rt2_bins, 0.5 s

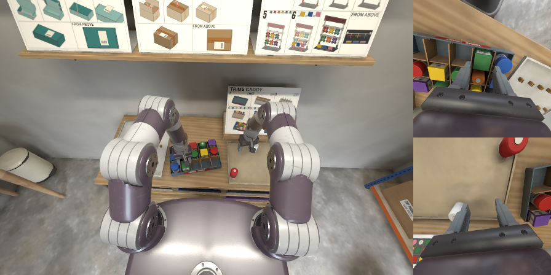R 507 -202 937, -1 1 -100, -22 98 1, 57. L 414 143 937, -1 0 -100, -22 98 0, 49. Base. Camera 15 3 1757, 57 2 -82, 4 -100 0

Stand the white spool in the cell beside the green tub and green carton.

0 171 71 128 128 128 128 99 128 128 128 128 128 128 122 128 128 128
